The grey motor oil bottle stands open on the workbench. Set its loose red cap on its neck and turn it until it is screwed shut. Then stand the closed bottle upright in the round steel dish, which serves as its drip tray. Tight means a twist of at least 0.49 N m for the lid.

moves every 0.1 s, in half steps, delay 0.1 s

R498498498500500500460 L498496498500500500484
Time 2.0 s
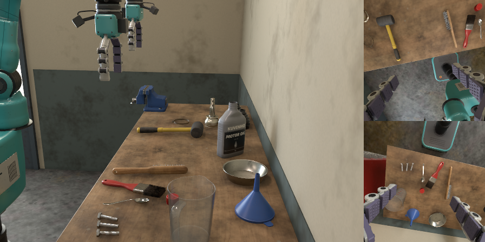C518 R458544484500600500507500600116e350479478 L459536590500600500493500400116e354479570

R500502500500490500460 L505504497501498496500
R506512499500476500460 L519514494502494491500
R514526499500456500460 L542532486504488483500
R522542499500436500460 L565548479506484474500
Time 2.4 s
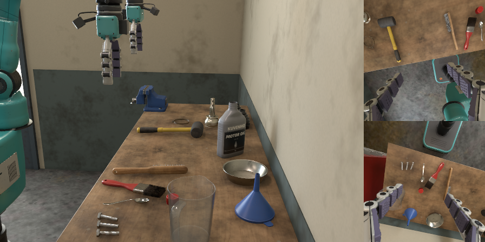C518 R458545484500600500498500600086e351479478 L461538589503600501495501400100e354479569

R531556499500422500481 L583562475507480468500
R537568500500416500500 L594570473509480465500
R541576501500414500500 L600574471509478465500
R543580500500414500500 L602576469509478465500
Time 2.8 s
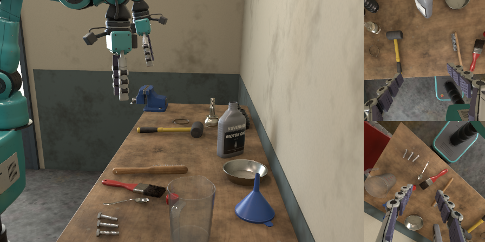C518 R464556484500600500455500589056e357481479 L476549585520598507507505400100e356479569

R545582500500412500500 L602576469508478463500
R545582500502412500500 L602576469508478463500
R545582500502412500500 L602576469508478463500
R545582500500414498500 L602576471511478465500
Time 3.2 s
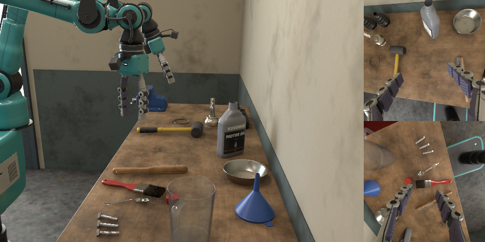C518 R472571485499600500416499554056e367485479 L494563580538591516522508403100e364481567

R545582500500414498500 L602576471511478465500
R543582500500414498500 L602576471508480463500
R543582500500412500500 L600576471508480463500
R543582500500412500500 L600576471508478463500
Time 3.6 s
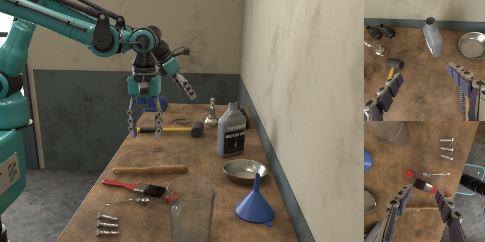C518 R481586485500600500400500505056e377490480 L512577576553580527536507407100e378487564

R545582500500412500500 L598574470509478465500
R545582500500414500500 L594570473509478465500
R545582500500414500500 L581558476507482470500
R544582502500414500500 L561544480506484474500
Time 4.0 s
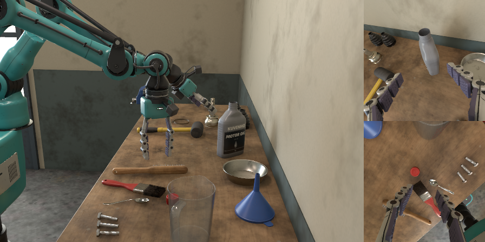C518 R489601485499600500411499455056e388499480 L530590571564567538549503413100e394499559

R541574501502412500500 L536526488504490483500
R535566502502412498500 L515512495
R529552500502422498500 L503502497501498496500
R521538501500436498500 L498496500
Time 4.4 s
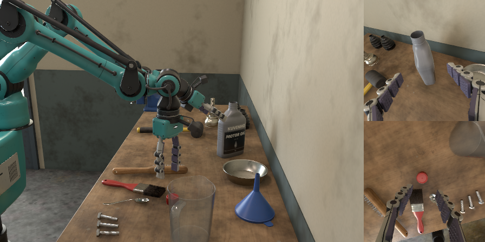C518 R496614485500600500446500416056e398508481 L536596569567559544554500416100e403508556

R512524499500458500500
R506510501500478500500
hold
hold
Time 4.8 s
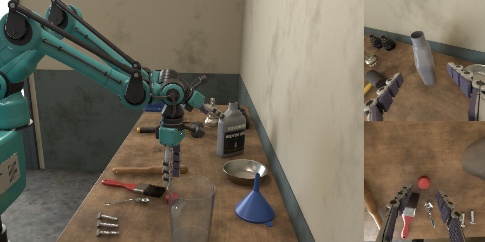C518 R499619485500600500467500405056e402513481 L536595569568559544555500416100e403508555

hold
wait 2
R496494499
L496494499
hold
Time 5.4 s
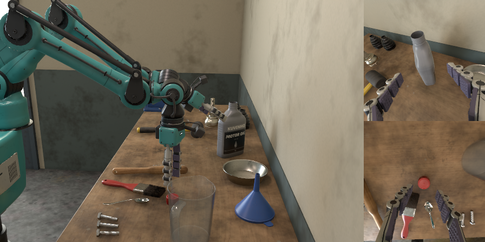C518 R499618485500600500468500405056e402513481 L536595569568559544555500416100e403508555

hold
R498496500 L498496500
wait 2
R498506500 L508504506
R498520500 L522514514
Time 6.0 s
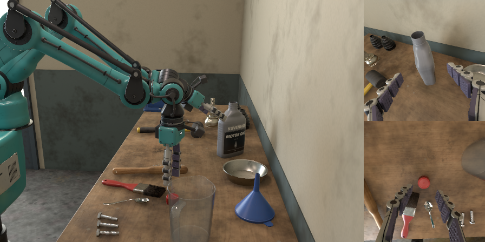C518 R499618485500600500467500405056e402513481 L536595569568559544555500416100e403508555

R500540502 L541530526500498500500
R502554502 L555544535
R502562502 L562552539
R500560500 L561552542
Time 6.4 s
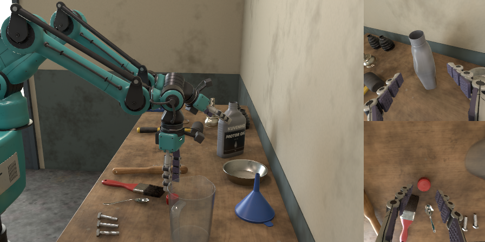C518 R499624486500600500467500405056e404516481 L542600573567559545555500417100e408514557

R498548500 L549542534
R496534501 L535530527500500498470
R496520501 L522516516
R498512498500500500460 L512508509500500500460
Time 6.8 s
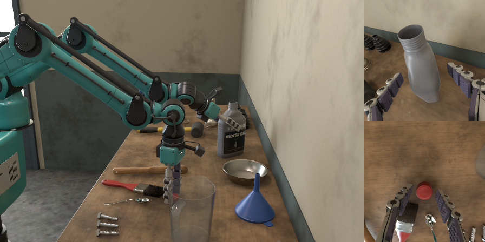C518 R499634486500600500467500405056e407521481 L552609579567559545556500417100e415525559

R498504498500500500460 L505502503500500500460
R498500498500500500460 L500500502500500500467
R498498500500500500462
hold
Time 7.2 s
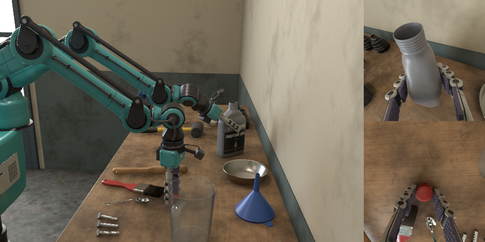C518 R499636486500600500467500405038e408522481 L554610580567559545556500417056e416527560

hold
L498496500500500500492
L498490500
L498484500
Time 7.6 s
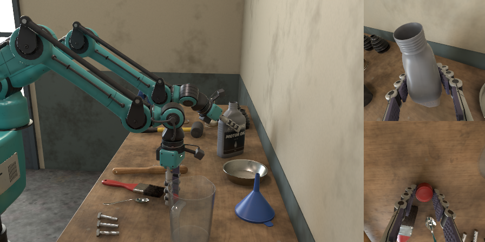C518 R499636486500600500467500405038e408522481 L554610580567559545556500417056e416527560

L498476500
L498470498
L495474497
L495478497
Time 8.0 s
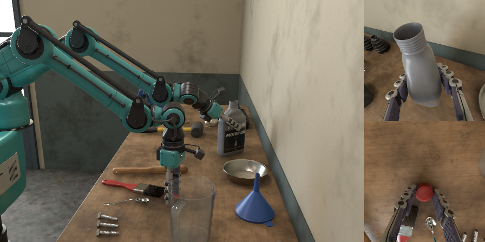C518 R499636486500600500467500405038e408522481 L554608581567560545556500417055e416526560

hold
hold
hold
hold
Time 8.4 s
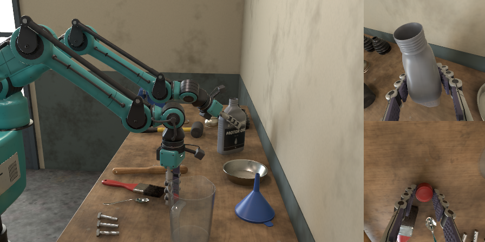C518 R499636486500600500467500405038e408522481 L554606580567559545556500417055e415525560

L496492499502500498500
L493492497
L482492494502506498500
R498494498 L469492491500510500500
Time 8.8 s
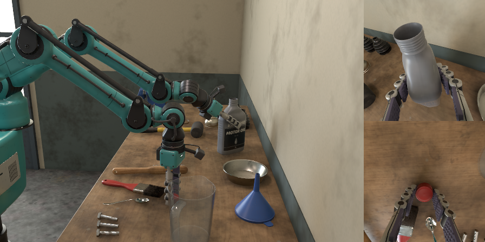C518 R499636486500600500467500405038e408522481 L554607580567559545556500417055e415525560

R498478498 L449490485500518500500
R496456499 L432490479500522500500
R495422505500496498500 L412490475500526500500
R493394514500492498500 L401490471500528500500
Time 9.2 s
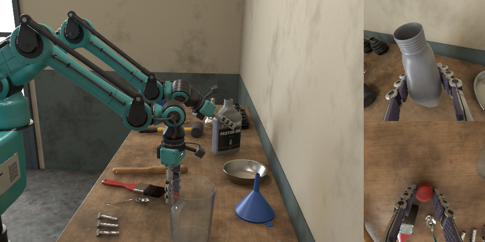C518 R499633486499600500467500405038e407521481 L547607578571559538548500412055e411517561

R491378535500486500500 L399492470502528500500
R488376554500482500500 L399492470502528500500
R487384577500480500500 L399494470500528500500
R482396594500478500500 L399494470500528500500
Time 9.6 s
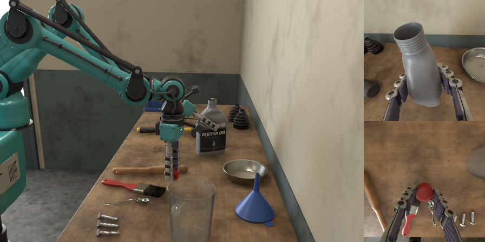C518 R498614491500600500474500403038e400511483 L530606573577559526532500405055e402506562

R481406607500478500500 L397494470500528500500
R479412614502478500500 L397492470500528500500
R479416615502478500500 L399492470500528500500
R479416615502478500500 L399492470502528500500
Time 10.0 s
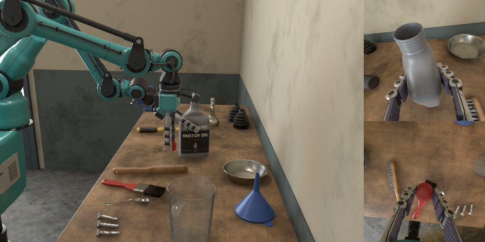C518 R496598508499600499487499401038e394505489 L513606568580559512516500401055e394498563

R477418616502478500500 L405494470502524500500
R477420616502478498500 L416496474500518500500
R478428620502478498500 L436502480500512500500
R479436624500478500500 L456508485
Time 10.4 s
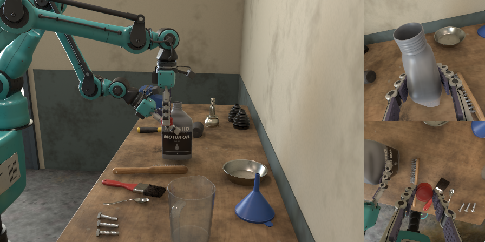C518 R492584528500600500500500400038e391504496 L497606563581559501501500400055e387493564

R477450626500478500500 L475514491
R478464622500478500500 L487516495
R480478601502482500500
R484488573502486500500 L493500497
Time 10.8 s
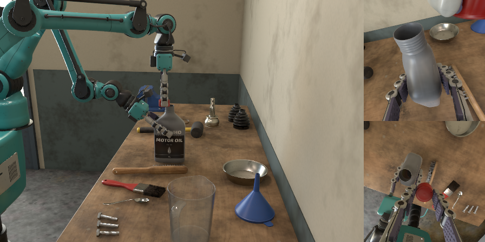C518 R489575550500600499513499401038e391507505 L492609561581559499498500400055e388494564

R488494540
hold
L497496497
R498496498
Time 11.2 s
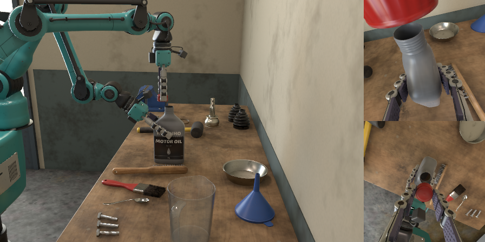C518 R487574560500600499519499402038e391510510 L491610561581559499498500400055e389494564

hold
hold
hold
hold
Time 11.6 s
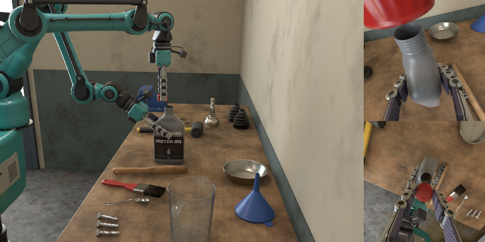C518 R487574560500600500519500402038e392510510 L491610561581559499498500400055e389494564

R497496495
hold
hold
hold
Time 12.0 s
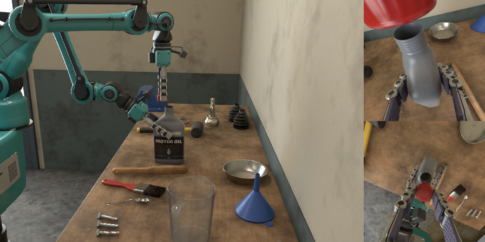C518 R487574560500600500519500402038e391510510 L491610561581559499498500400055e389494564

hold
R504498499
R513500501
R521504503
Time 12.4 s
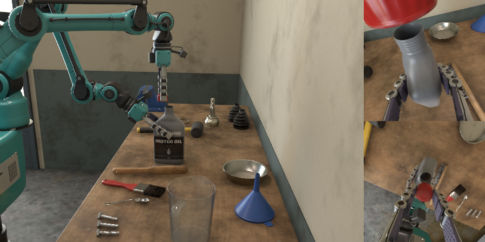C518 R487574560500600500519500402038e392510510 L491610561581559499498500400055e389494564

R526510504
R523516503
R517520502
R508518500
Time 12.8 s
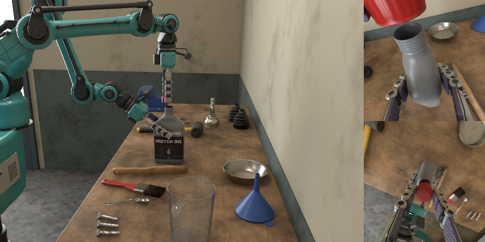C518 R491576561500600500519500402038e396517511 L491610561581559499498500400055e389494564

R502518500
R498516498
R497516497
hold
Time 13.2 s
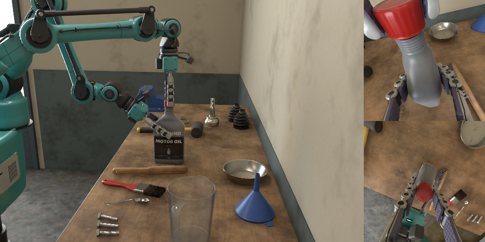C518 R493580561500600500519500402038e397518512 L491610561581559499498500400055e389494564

hold
R498498498
hold
hold
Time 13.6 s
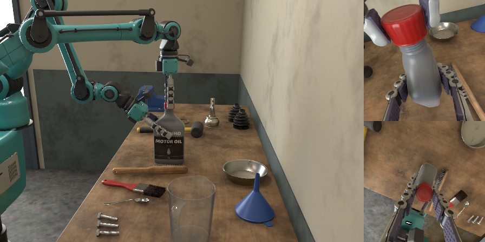C518 R493581561500600500519500402038e397518512 L491610561581559499498500400055e389494564

hold
R497504497
R497510497
R497516497
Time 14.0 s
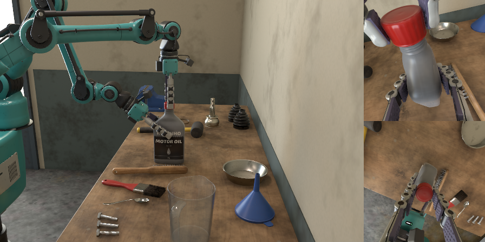C518 R493582561500600500519500402038e397518512 L491610561581559499498500400055e389494564

R498516498500504500500
R498510498500526500500
R497506497500552500500
R498506498500586500500
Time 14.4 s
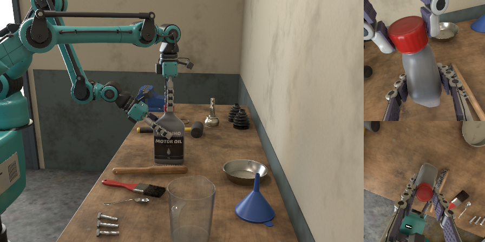C518 R493584561500600500515500401038e397518512 L491610561581559499498500400056e389494564

R497506497500610500500
R498506498500624500500
R498506498500630500500
R498506498500632500500
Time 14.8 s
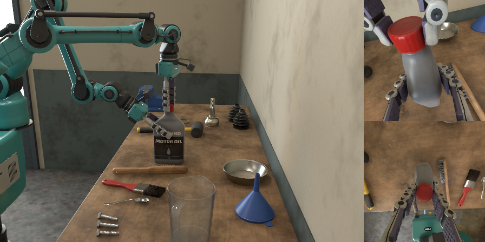C518 R493584561500600500459500409038e397518512 L491610561581559499498500400055e389494564

R498506498500632500500
R498504498500632500500
R497504497500632500500
R497504497500632500500
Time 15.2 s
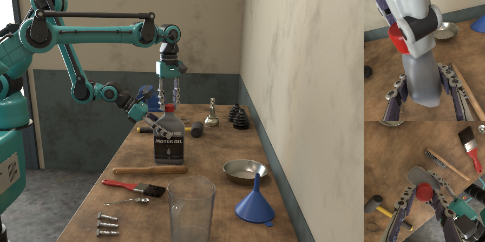C518 R493584561500600500407500464038e397518512 L491610561581559499498500400056e389494564

R497504497500632500500
R498504498500632500500
R498504498500632500500
R498504498500632500500
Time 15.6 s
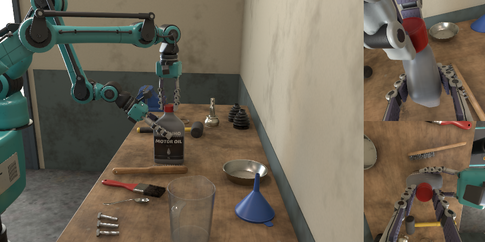C518 R493584561500600500408500540038e397518512 L491610561581559499498500400055e389494564

R498504498500632500500
R497502497500632500500
R497502497500632500500
R497502497500632500500
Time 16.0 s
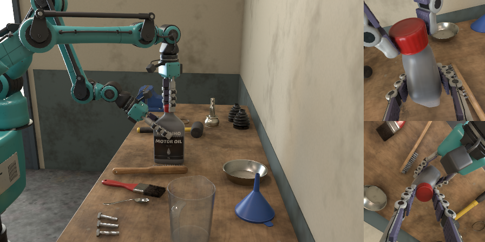C518 R493584561500600500463500593038e397518512 L491610561581559499498500400056e389494564

R498502498500632500500
R498502498500632500500
R498502498500630500500
R498502498500630500500
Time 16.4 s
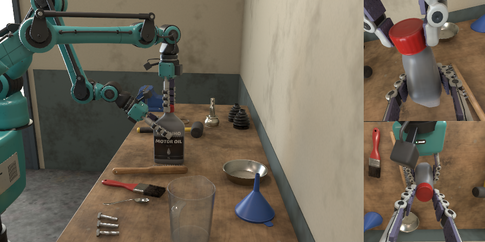C518 R493584561500600500539500592038e397518512 L491610561581559499498500400055e389494564

R497502497500628500500
R497500497500610500500
R498500498500586500500
R498500498500556500500
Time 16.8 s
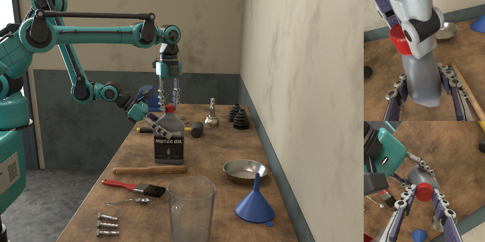C518 R493584561500600500590500543038e397518512 L491610561581559498497500400056e389494564

hold
hold
hold
hold
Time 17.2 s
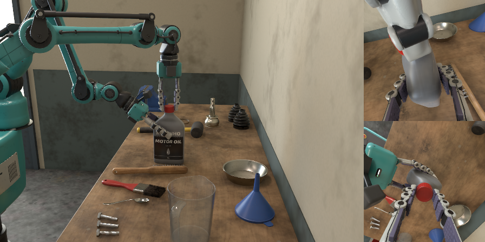C518 R493584561500600500597500523038e397518512 L491610561581559497496500400056e389494565

R498500498500508500518
hold
hold
hold
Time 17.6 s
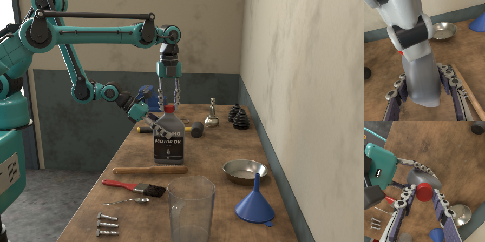C518 R493585561500600500598500522043e397518512 L491610561581559498497500400056e389494564

R498494498
R498478498
R497458497
R496428493
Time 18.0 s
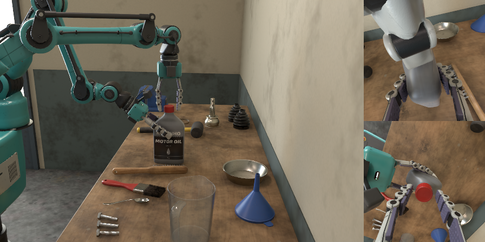C518 R493584561500600500598500520056e397519512 L491610561581559499498500400056e389494564

R492406483 L498494498
R485406452 L498482498
R476422419 L498466498
R469448388 L497440497
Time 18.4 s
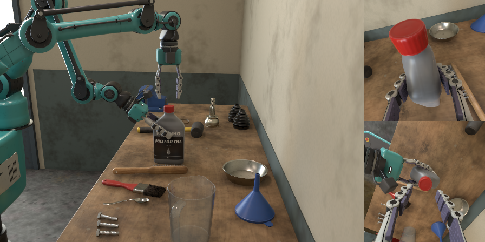C518 R492571559500600500598500520056e397517511 L492610561581559499498500400055e388494564

R462466375 L493424495
R462478369 L493424497
R462484369 L496438499
R464486369 L498460500
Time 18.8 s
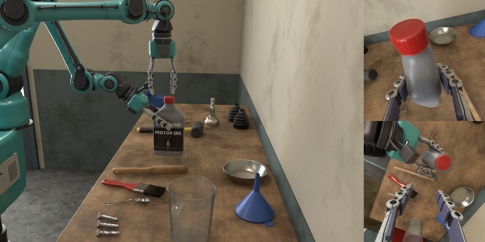C518 R487564539500600500598500520056e387501499 L491600561580560499498500400055e378488564

R464486369
R464484367
R464484367
R463486373
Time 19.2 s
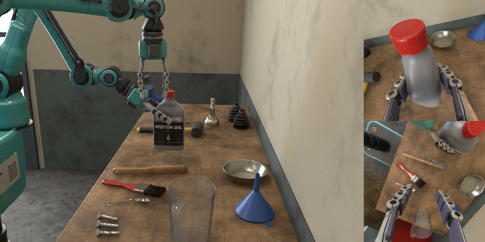C518 R482562516500600500598500520056e377491489 L492596561581559499498500400055e375486565

R465486383
R473488406
R480490429
R487494460
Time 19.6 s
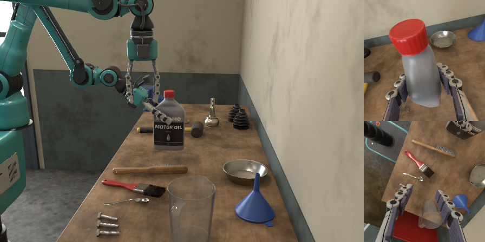C518 R477560496500600501598500520056e370487482 L491596561581559499498500400055e375486565

hold
R495496495 L498494498500500498500
hold
L496492499
